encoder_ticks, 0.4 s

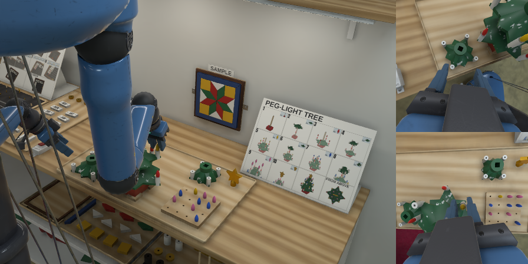R joints -16 0 103 -7 -79 16, 512 -117 175, 41 0 -91, -1 -100 0, 25. L joints 16 -19 109 31 -71 -61, 408 196 140, 45 -38 -81, -64 -77 0, 62. Torso joints 845. Base. Camera -604 -678 989, 80 30 -52, 37 -93 4
1864,2047,3215,1972,1147,2236,25,2230,1834,3294,2404,1237,1354,62,845,0,0,2048

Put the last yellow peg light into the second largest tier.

1863,2047,3237,1972,1125,2234,25,2230,1834,3294,2404,1237,1354,62,845,0,0,2048
